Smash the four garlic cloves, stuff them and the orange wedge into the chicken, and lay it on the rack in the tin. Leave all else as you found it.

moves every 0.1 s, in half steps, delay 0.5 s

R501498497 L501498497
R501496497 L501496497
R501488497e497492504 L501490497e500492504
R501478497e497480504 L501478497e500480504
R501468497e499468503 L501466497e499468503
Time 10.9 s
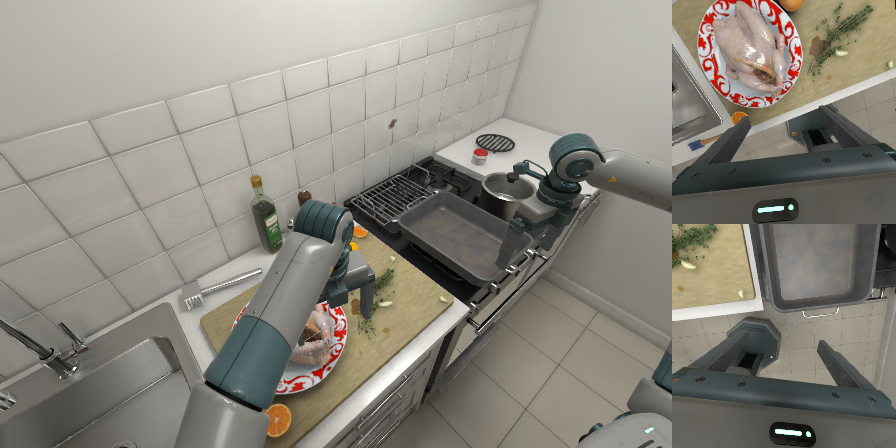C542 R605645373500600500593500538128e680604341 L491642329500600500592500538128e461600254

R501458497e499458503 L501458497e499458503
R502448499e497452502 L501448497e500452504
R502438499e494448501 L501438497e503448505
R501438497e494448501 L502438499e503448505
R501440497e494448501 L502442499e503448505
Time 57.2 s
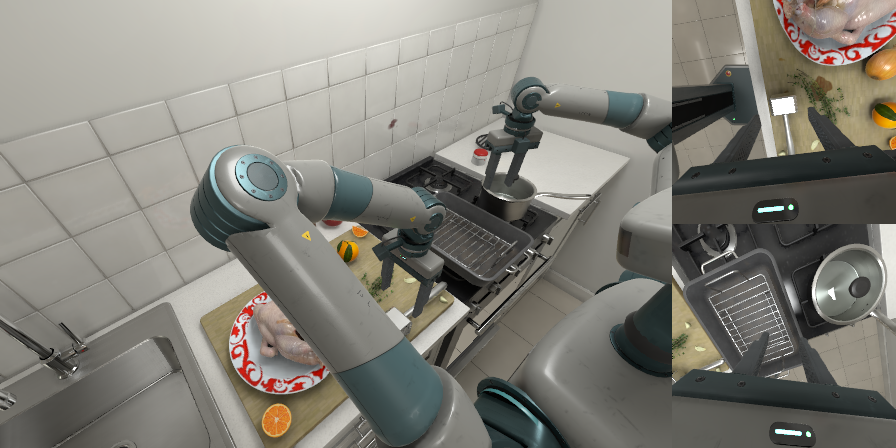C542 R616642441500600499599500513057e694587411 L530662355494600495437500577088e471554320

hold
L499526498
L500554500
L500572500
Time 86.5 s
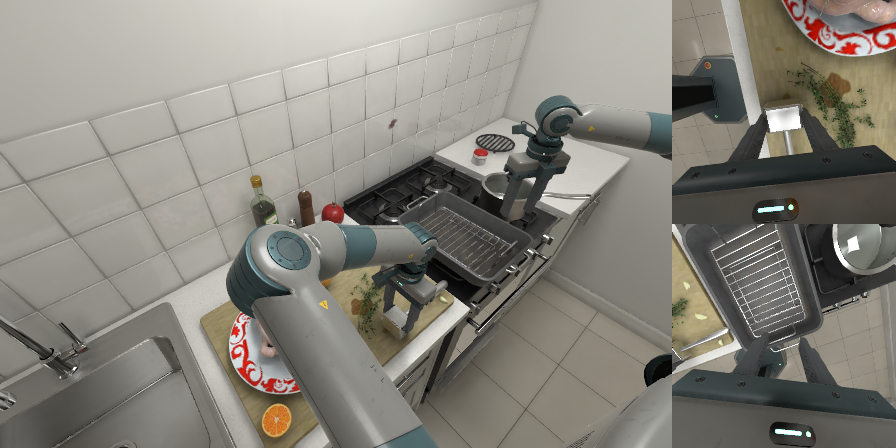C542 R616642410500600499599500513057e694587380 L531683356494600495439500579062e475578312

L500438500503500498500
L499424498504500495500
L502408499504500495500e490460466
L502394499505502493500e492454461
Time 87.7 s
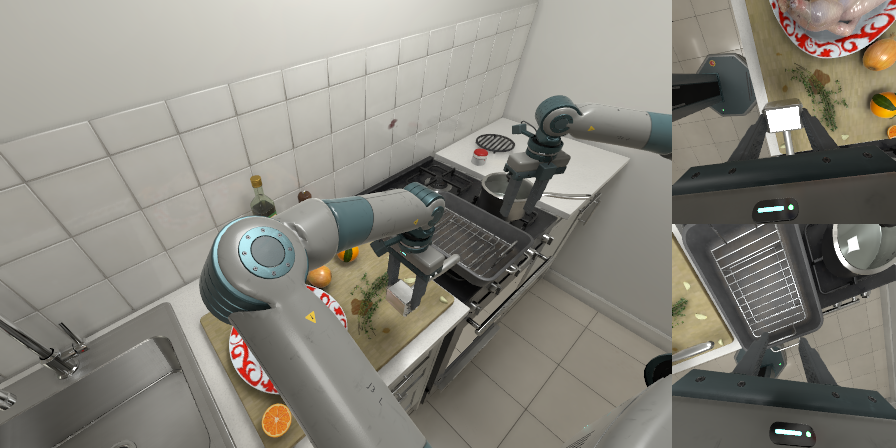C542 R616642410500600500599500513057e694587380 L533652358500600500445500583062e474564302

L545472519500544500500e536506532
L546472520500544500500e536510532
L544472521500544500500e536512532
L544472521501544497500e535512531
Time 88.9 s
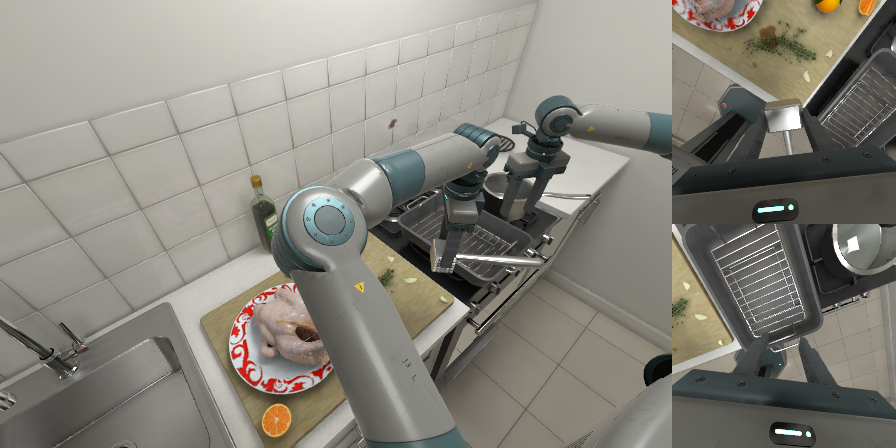C542 R616642410501600500599500513057e694587380 L558635370500600500525500597062e493566316

L513488502500512500500
L506492499499506498500
hold
hold
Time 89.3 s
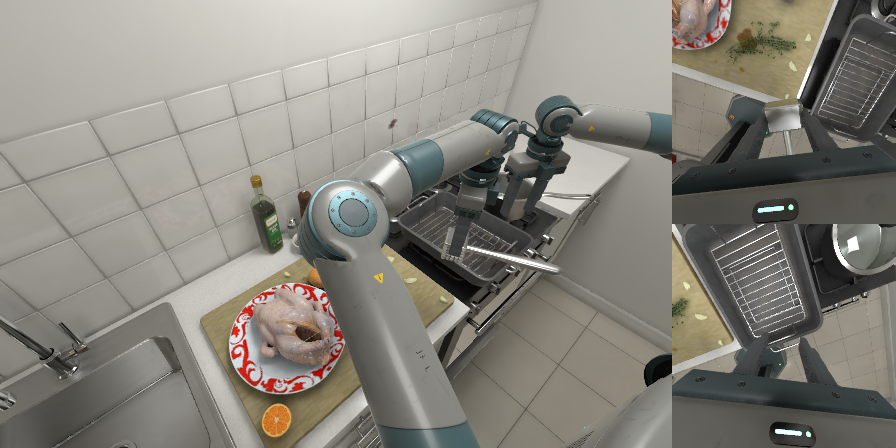C542 R616642410500600500599500513057e694587380 L565631374500600500547500588062e499567320

hold
L498638497e482564529
L496780497501498502500e471634555
L497888495e477698574
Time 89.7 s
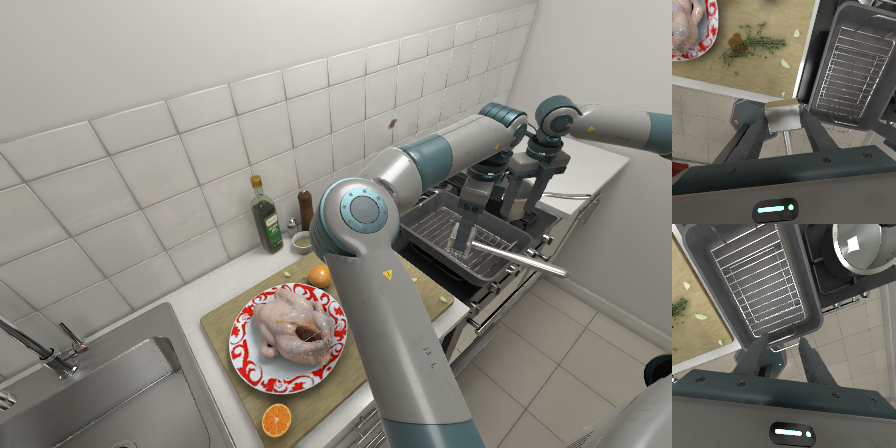C542 R616642410500600500599500513057e694587380 L567630375500600500553500585062e501568321

L499860494499500498500e495698565
L501622490
L500366488
L501270490
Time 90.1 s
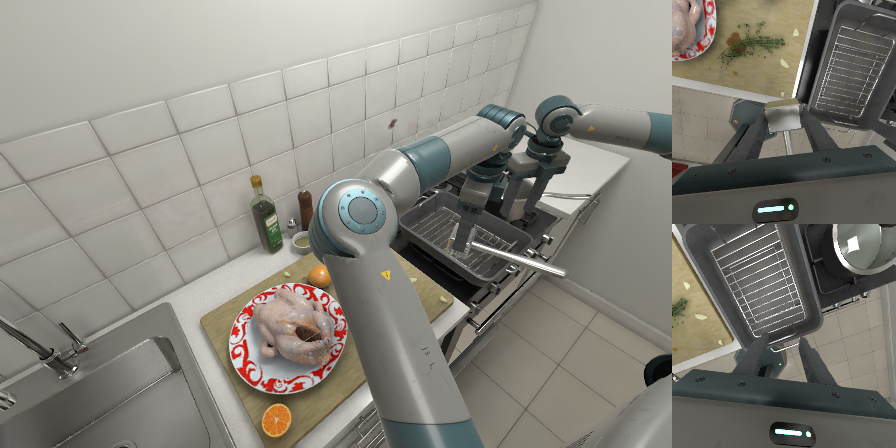C542 R616642410500600500599500513057e694587380 L567642375500600500553500585062e498577325

L498274492502500499490e507386459
L482366496499492498490e501434472
L460440506499482498490
L437484514497472499500
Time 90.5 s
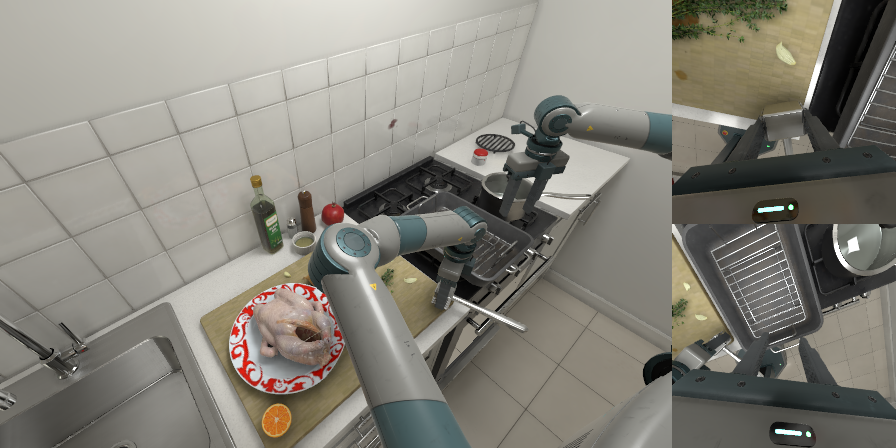C542 R616642410500600499599500513057e694587380 L566686375499600499553501585062e497592331

L418498518500466500500
L409500518500462500500
L402500518500458500500
L399500520500456500500
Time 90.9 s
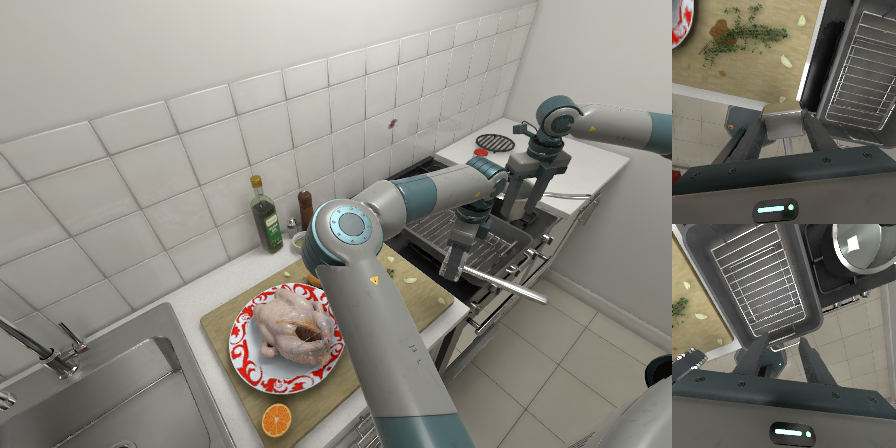C542 R616642410500600500599500513057e694587380 L565652375500600500551500586062e496577324

L398500522500456500500
L396502523500456500500
L396502523500456500500
L397502521501456502500e469506481
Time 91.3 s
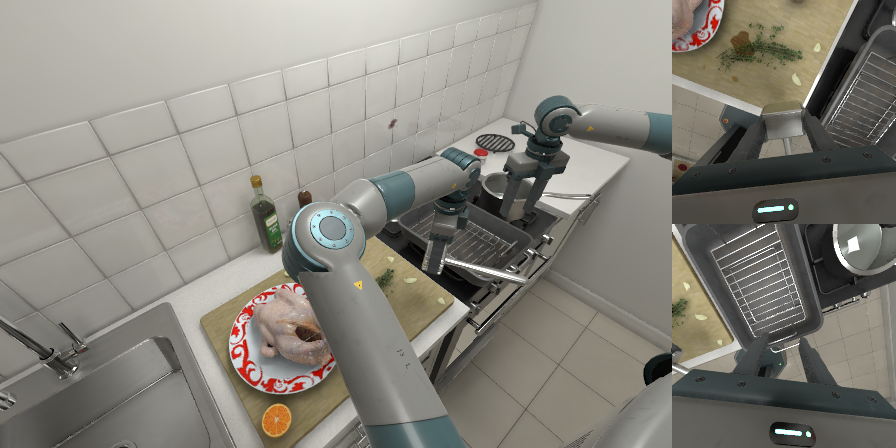C542 R616642410501600499599500513057e694587380 L551652379500600500531500595062e487578320

L397502521501456502500e471506482
L400500521503458501500e473508485
L402500520502458499500e475514489
L409500518500462500500
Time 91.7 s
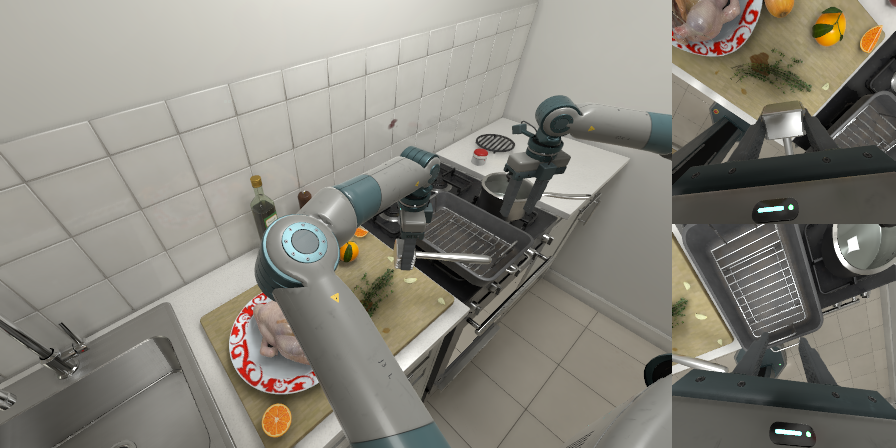C542 R616642410500600500599500513057e694587380 L532653384500600499503501600062e479579316

L422502516500466500500
L438500512500474500500
L452498508501480502500
L470496503503488501500
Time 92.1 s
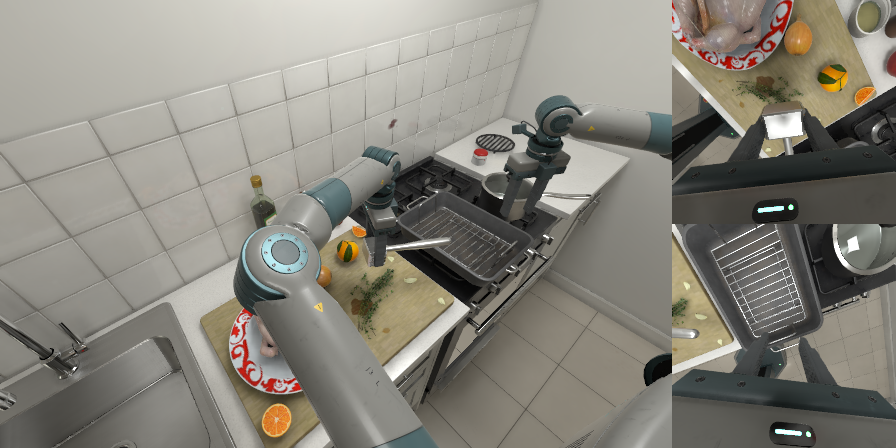C542 R616642410500600500599500513057e695587380 L514654388500600500476500597062e473580312

hold
L496496497502498499500
hold
hold
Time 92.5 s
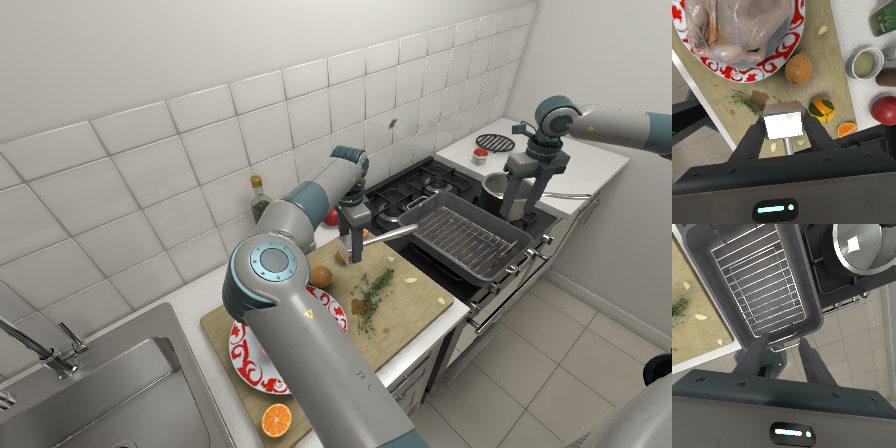C542 R616642410500600499599500513057e695587380 L500654392500600499457501590062e471582311

B500501500
B503507500
B508518500
B513531499
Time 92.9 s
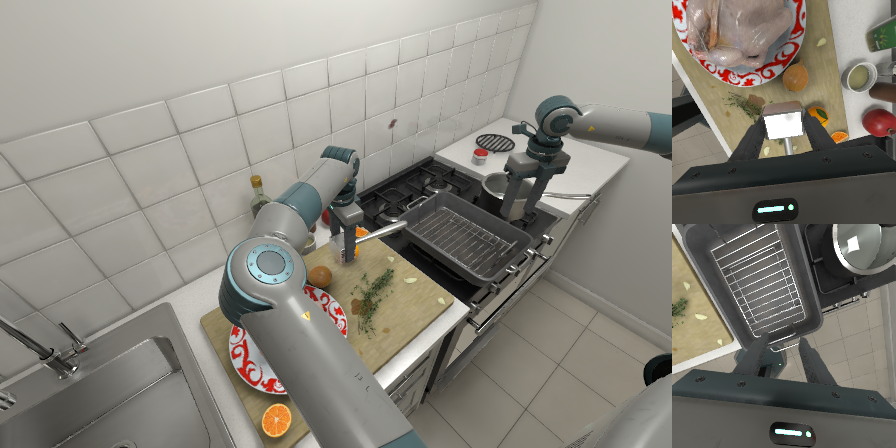C542 R616642410500600500599500513057e695587380 L497654392500600500453500588062e471582311

B518543499
B521550500
B523554500
B523554500
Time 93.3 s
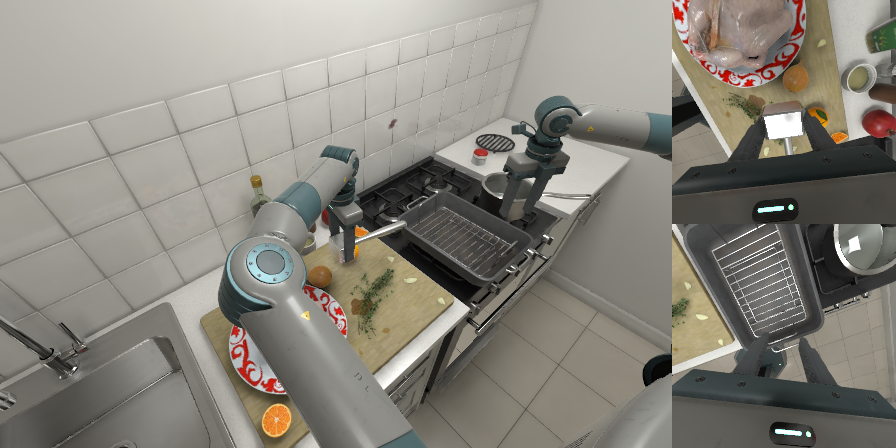C542 R614642410500600499599500513057e691587379 L495654392499600500453500588062e467582310

B521551499
B518544499
B514534500
B510523500
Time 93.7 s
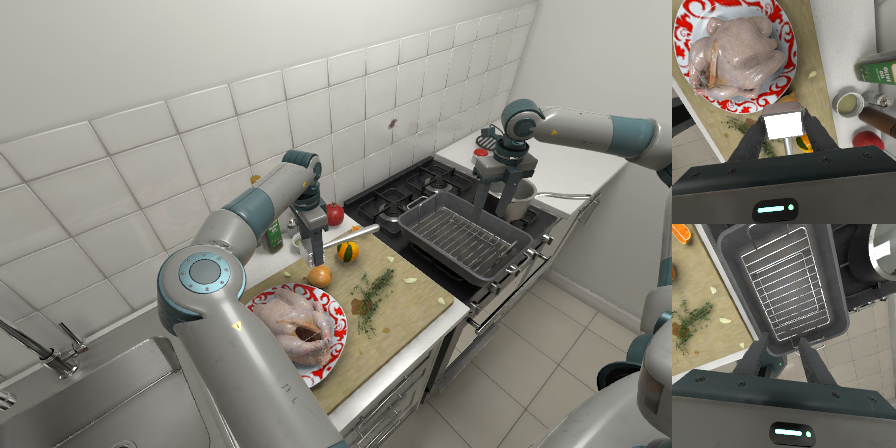C542 R589642407501600500599499513057e668587377 L470655389500600500453500588062e444583308

hold
hold
hold
hold
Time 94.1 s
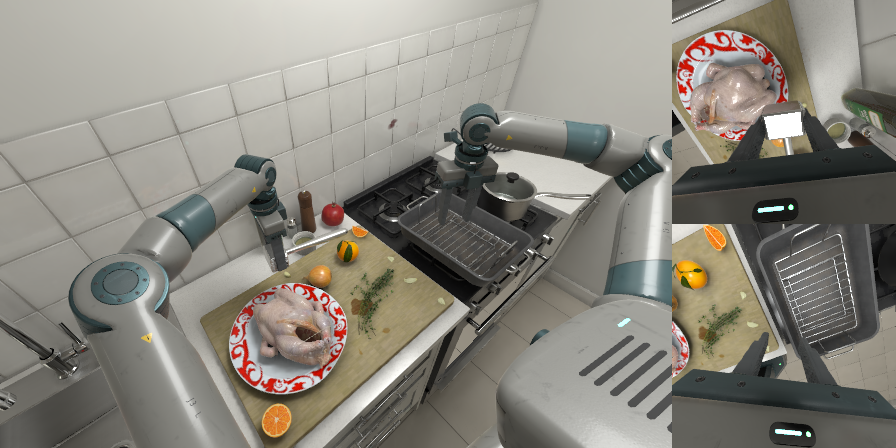C542 R568642404501600500599499513057e648587374 L450655387500600500454500589062e423582306

hold
hold
hold
hold
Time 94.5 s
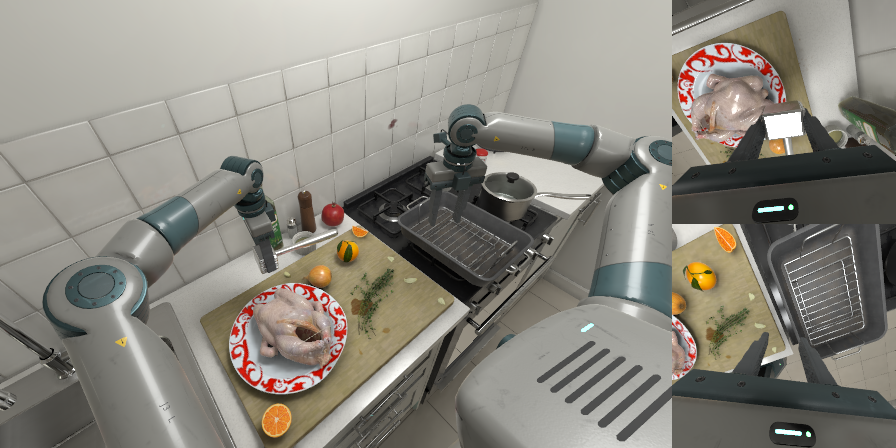C542 R567642404500600500599500513057e645587373 L448654387500600500454500589062e421582305

hold
hold
hold
hold
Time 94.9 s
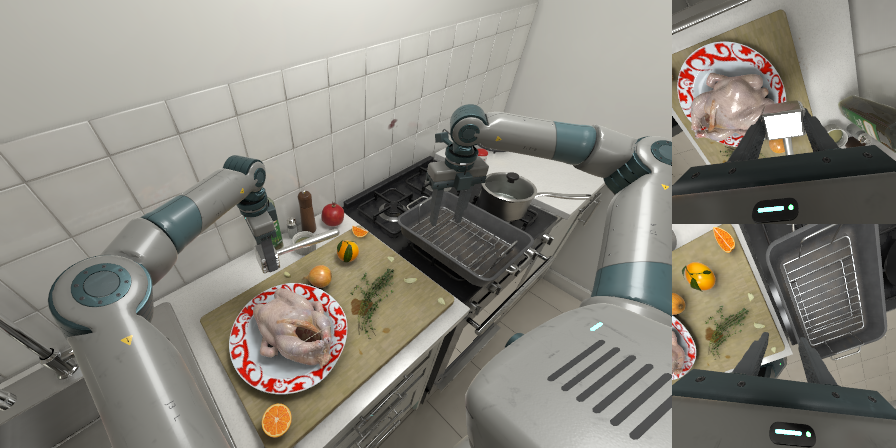C542 R566642404501600499599499513057e645587374 L447655387500600500454500589062e421583305

L475494496
L451492495
L424490494
L407490492
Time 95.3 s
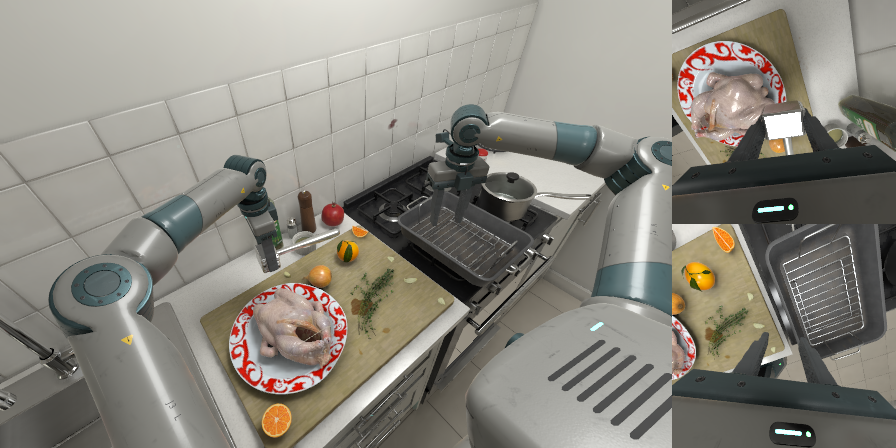C542 R567642404500600499599500513057e645587373 L448654387500600500454500589062e421582305

L392488491
L385488491
L380488494
L379488492
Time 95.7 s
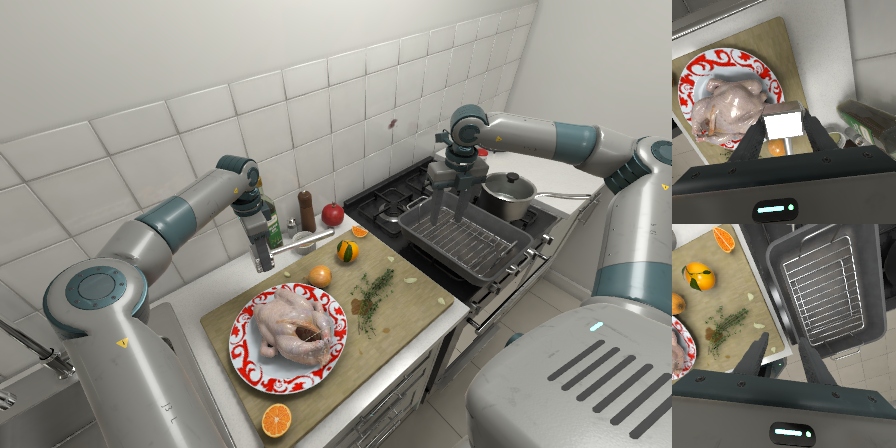C542 R567642404500600499599500513057e645587373 L441654387500600500454500589062e418583304

L377488493
L379494492502498499500
L383512492
L393536493
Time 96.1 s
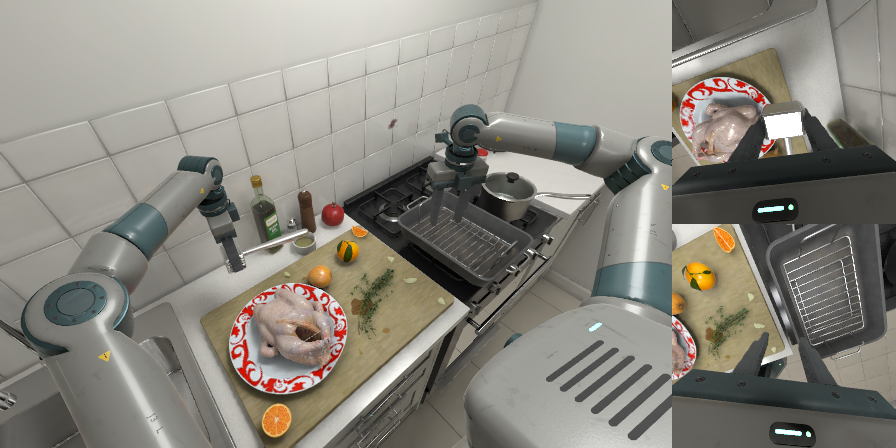C542 R567642404500600500599500513057e645587373 L421652386501600500454500589062e413586300

L424570494501500502500
L456596495
L482612496e489556504
L495616496
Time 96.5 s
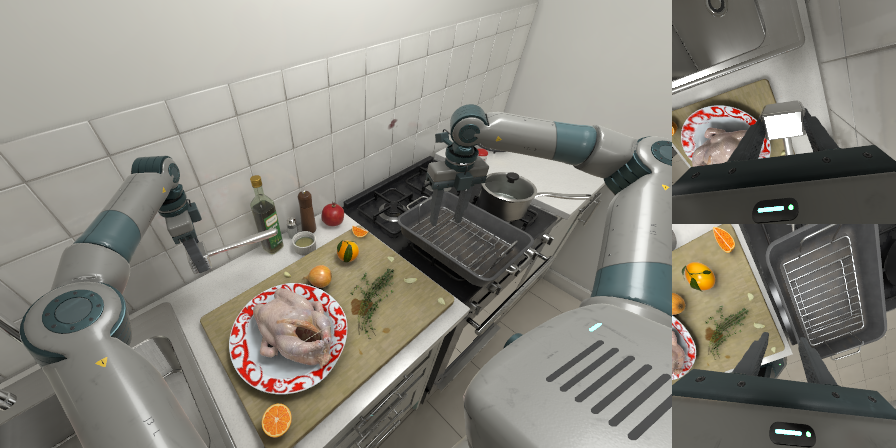C542 R567642404500600500599500513057e645587373 L399652385502600500453501588062e412591301

L500608496
L503598496
L503582496
L503568496
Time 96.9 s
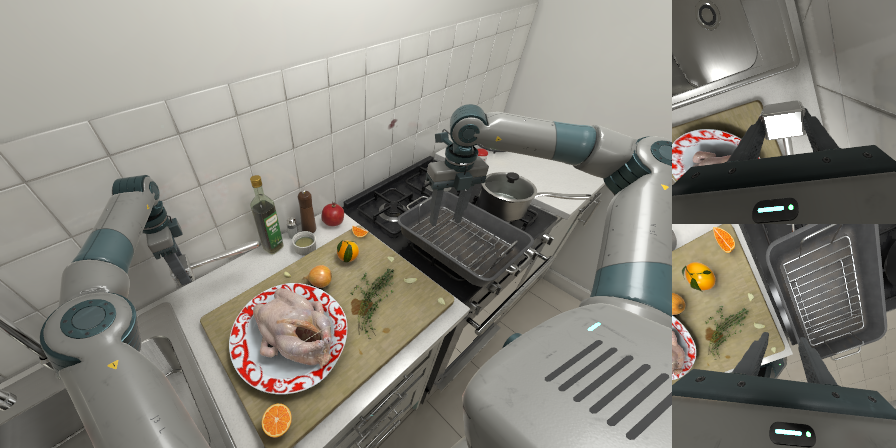C542 R567642404500600499599500513057e645587373 L388668385501600500453500588062e410600302

L500554496
L502548495500500500510
L501530497500500500508
L503514496
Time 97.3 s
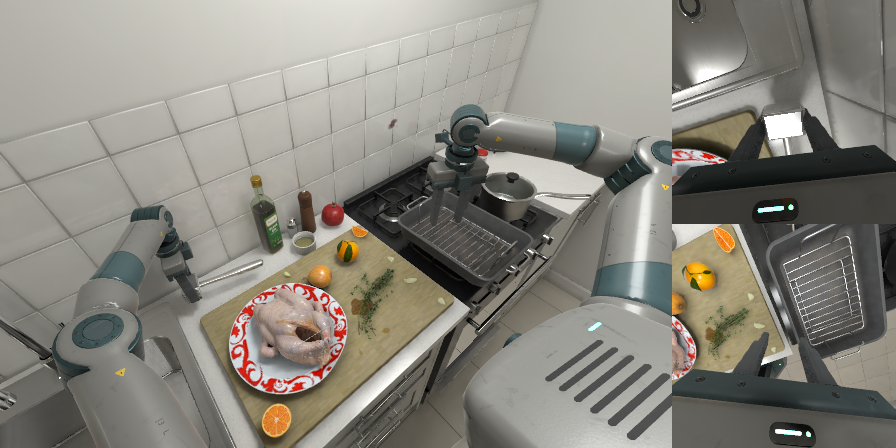C542 R567642404500600500599500513057e645587373 L388686385501600500453500588062e408609302

hold
hold
hold
L501494497
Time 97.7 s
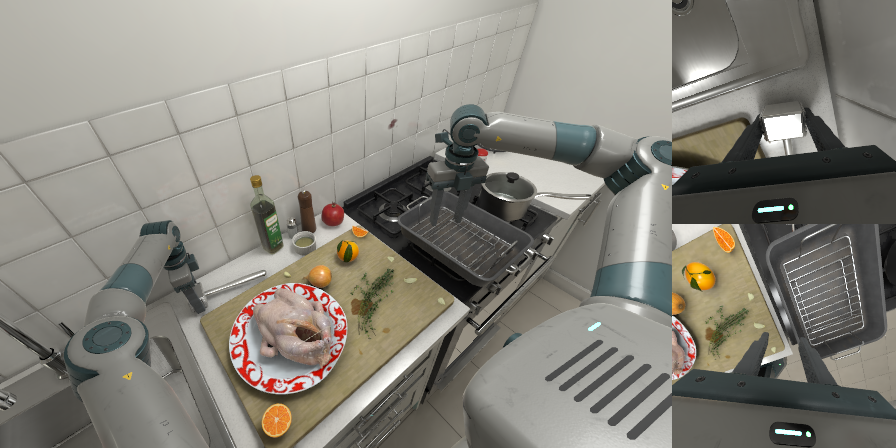C542 R567642404500600500599500513057e645587373 L388696385500600500453500588070e408615303

L501482497498500505500
L501468497496500509500
L503460498495500512500
L503464498494500510500
L503474496
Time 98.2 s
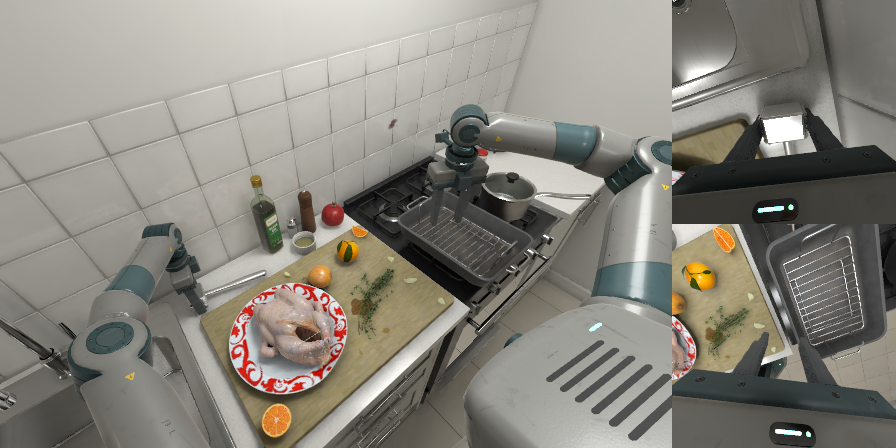C542 R567642404500600499599500513057e645587373 L388696385501600500453500588070e408615303

hold
hold
L500498496500500500460
L501498497501500502460
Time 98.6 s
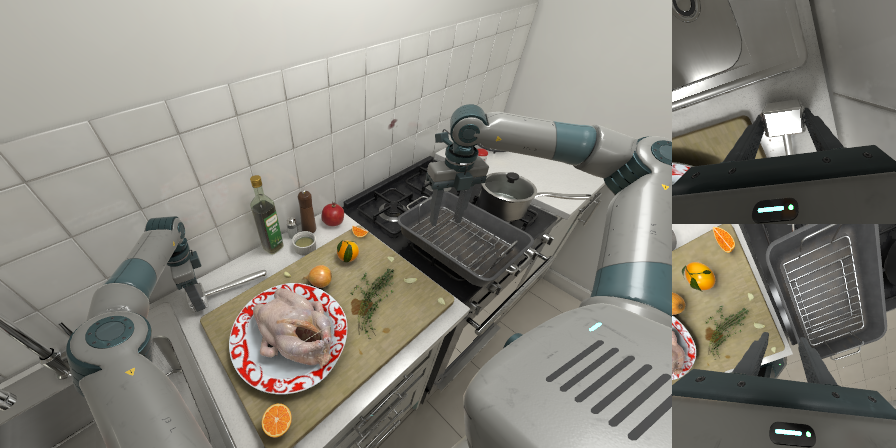C542 R567642404500600499599500513057e645587373 L388690385494600497453500588070e409611304

L501498497501500502460
L500498496500500500490
L500498496500500500490
L501498497500500500490
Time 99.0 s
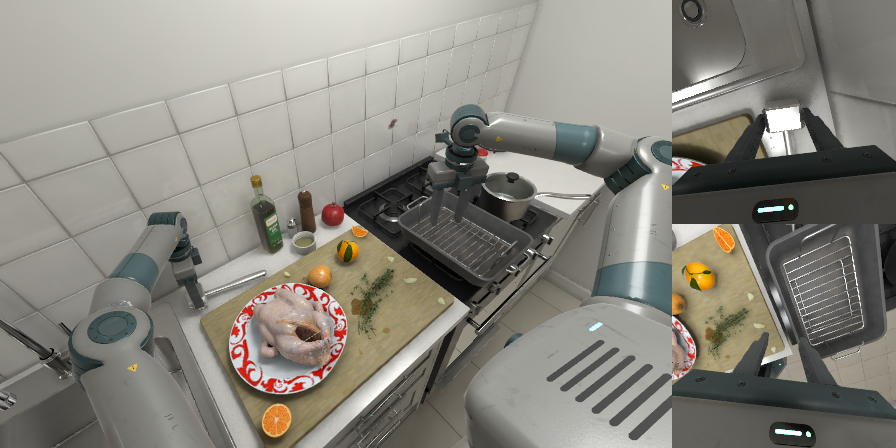C542 R567642404500600499599500513057e645587373 L388689385494600496453500588070e410610304

hold
hold
L501480497
L500460496
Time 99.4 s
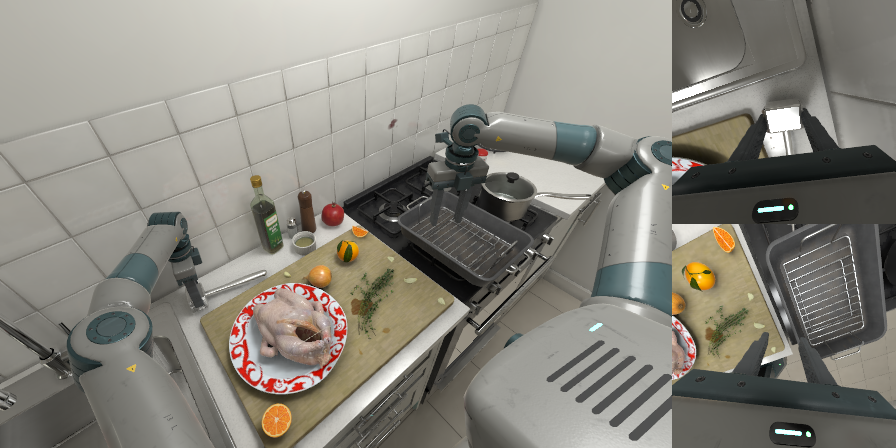C542 R567642404500600499599500513057e645587373 L388689385493600496453500588062e410610304

L501438497502500499500
L501426497503500496500
L503412496503500494500
L503398498503500494500
L509384500503500494500
